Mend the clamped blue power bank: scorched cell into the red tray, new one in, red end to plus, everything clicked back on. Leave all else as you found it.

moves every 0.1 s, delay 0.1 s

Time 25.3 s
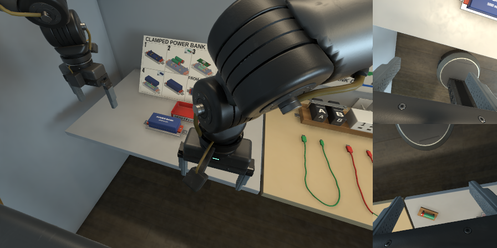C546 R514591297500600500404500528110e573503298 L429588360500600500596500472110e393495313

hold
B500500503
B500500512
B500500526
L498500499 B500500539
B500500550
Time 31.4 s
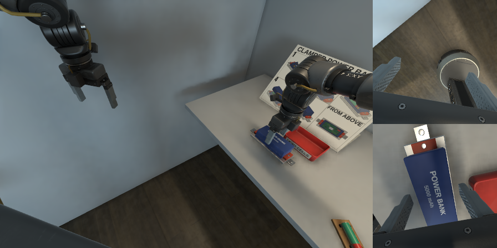C546 R589636363500600500586500552078e600545305 L429588360500600500596500472110e393495313

R499509500
R500504500
hold
hold
R500500500500500501460
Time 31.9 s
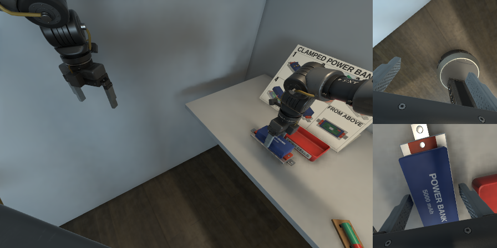C546 R589639362500600500586500552078e601547306 L429588360500600500596500472110e393495313

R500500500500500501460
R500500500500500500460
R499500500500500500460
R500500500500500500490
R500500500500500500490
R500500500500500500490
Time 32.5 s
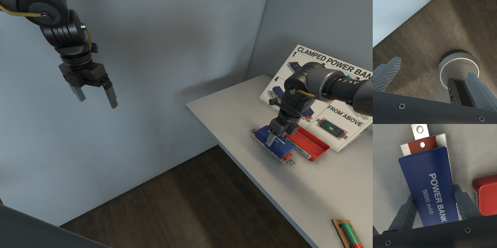C546 R589639362499600500586500552058e601547305 L429588360500600500596500472110e393495313

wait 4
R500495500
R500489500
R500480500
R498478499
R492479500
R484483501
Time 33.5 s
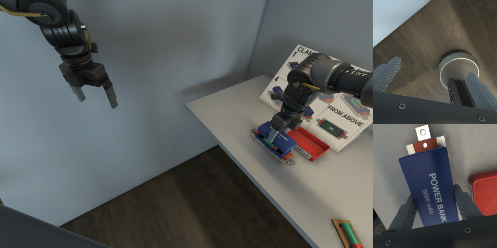C546 R588630363499600500586500551059e601542305 L429588360500600500596500472110e393495313

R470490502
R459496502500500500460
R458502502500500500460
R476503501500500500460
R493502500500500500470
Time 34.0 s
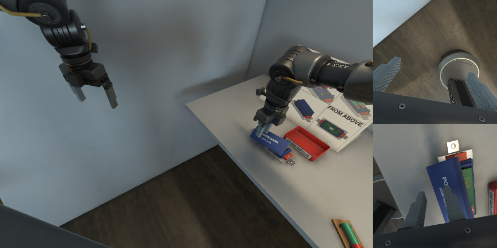C546 R572629363500600500586500552015e593541308 L430588360500600500596500472110e393495313

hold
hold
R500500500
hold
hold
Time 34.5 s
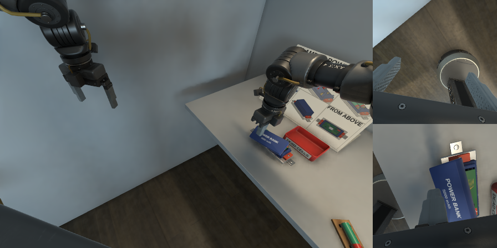C546 R572629363500600500586500551000e592541308 L429588360500600500596500472110e393495313

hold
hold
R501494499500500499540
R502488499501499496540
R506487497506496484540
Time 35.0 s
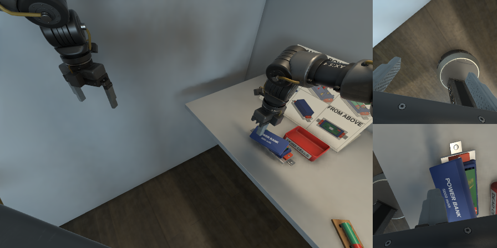C546 R572627363501600500586499552002e592540308 L429588360500600500596500472110e393495313

R511492493510492470540e479476501
R514500491512491463540e463483506
R514507492511491463536e454497509
R510512495507494474500e463511509
R506514498503497485500
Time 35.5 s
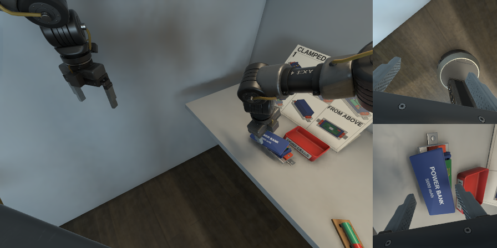C546 R579627360551583521562447558074e577535310 L430588360500600500596500472110e393495313

R508516501501499494500
R510517502
R511515503
R509513503
R507509503
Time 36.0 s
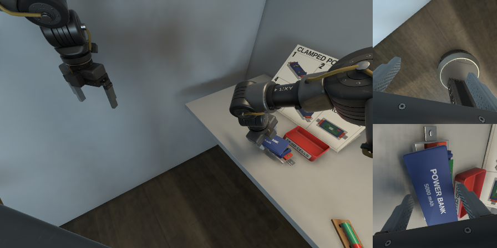C546 R582635361555580522559443557074e575540312 L429588360500600500596500472110e393495313

R506507502e507509500
R504504501
R502502500500500500460
R499501500500500500460
R499500500500500500460
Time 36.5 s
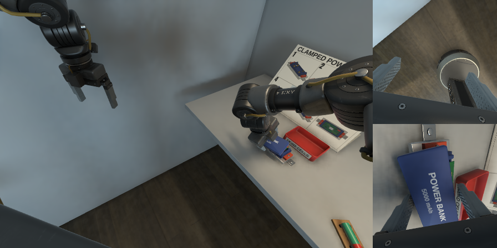C546 R584637362555580522559444558064e577544312 L429588360500600500596500472110e393495313

R499500500500500500460
R500500500500500500490
R500500499500500500490
R500500499500500500490
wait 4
R499495500
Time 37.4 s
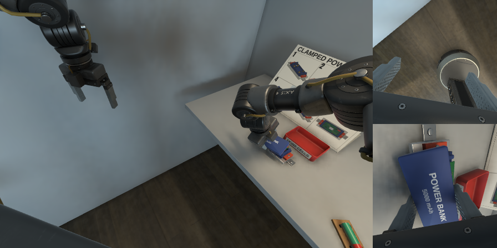C546 R584637362556580522559443557058e577544312 L429588360500600500596500472110e393495313

R499489500
R498482500500500501500
R495480500499501504500
R483485502497503514500
R470493503494506524500
